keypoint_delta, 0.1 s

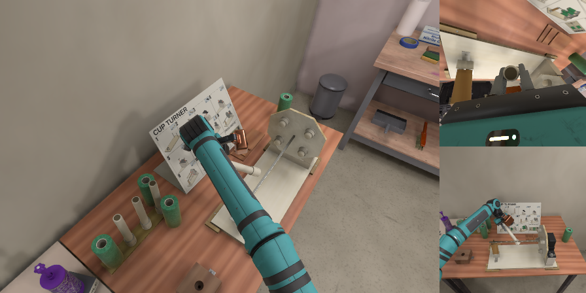R 34 766 587, 41 89 19, -4 -19 98, 26. Base. Camera 948, 1 76 65, 100 -2 0

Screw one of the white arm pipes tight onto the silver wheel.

R504523481545462548533478495 B500500500
